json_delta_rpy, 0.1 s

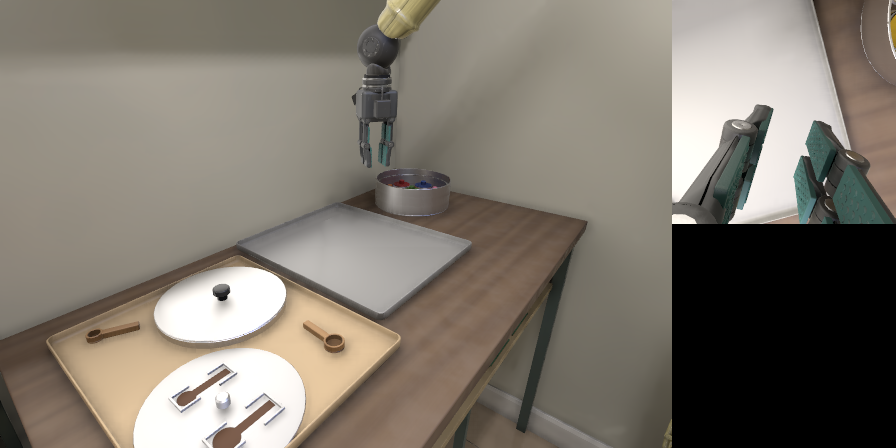R 781 -296 197, 0 0 -100, -83 -56 0, 30. Base. Camera 547 555 408, 34 -85 -40, -93 -36 -1

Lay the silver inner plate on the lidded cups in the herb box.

{"arm": {"position": {"x": 0.5, "y": 22.7, "z": -1.8}, "rotation": {"roll": -0.1, "pitch": 0.0, "yaw": -1.2}}}
